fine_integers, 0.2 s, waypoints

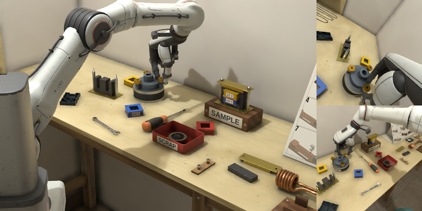R 644 -422 86, 1 0 -100, 92 40 1, 16, tips 21 40 176, 22 93 178, 8 62 105, -14 57 94, -31 56 84. Base. Camera -1066 -263 799, 90 -8 -43, -8 -100 1
64430,-42168,8644,17146,26208,86,1614,2088,4012,17604,2241,9335,17799,845,6177,10530,-1403,5704,9395,-3057,5566,8436,0,0,0

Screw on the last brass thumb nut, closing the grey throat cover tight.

64435,-42178,8699,17278,26086,33,802,2135,4480,17701,2259,8750,17801,744,6182,10535,-1394,5678,9353,-2966,5570,8400,-25,-6,-5
